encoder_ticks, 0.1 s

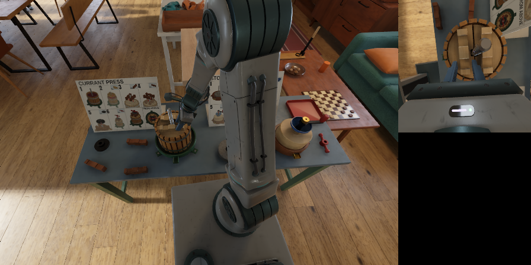R joints -16 21 -4 129 49 33 63, 438 169 223, 3 40 -92, 100 -6 0, 34. Torso joints 540. Base. Head -8 57. Camera -7 140 819, 54 -8 -84, -15 -99 0
1869,2290,2000,3512,2603,2426,2767,34,540,0,0,2048,1952,2693

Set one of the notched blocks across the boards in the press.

1857,2238,1985,3524,2567,2459,2805,34,540,0,0,2048,1953,2693
